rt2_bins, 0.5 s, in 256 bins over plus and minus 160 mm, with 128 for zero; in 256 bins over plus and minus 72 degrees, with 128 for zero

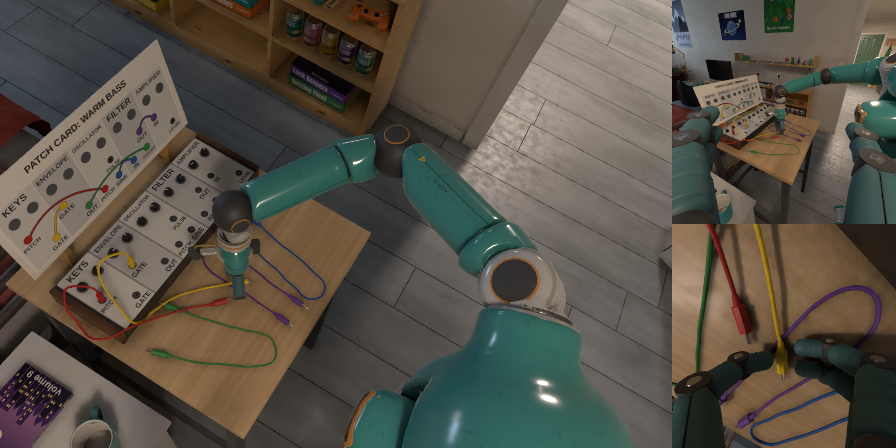R 472 -242 10, -6 9 -99, 53 -84 -11, 19, tips 0 -18 130, 12 17 131, -12 18 130. L 326 207 350, 28 -96 -7, -96 -28 -2, 126, tips 0 75 145, 12 -74 147, -12 -74 147. Base. Camera 286 175 1071, 3 -51 -86, -93 -33 15

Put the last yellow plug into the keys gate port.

0 128 128 122 129 128 128 217 128 128 128 128 128 128 128 128 128 128 128 128 128 128 128 0 128 128 128 128 128 128 128 128 128 128 128 128
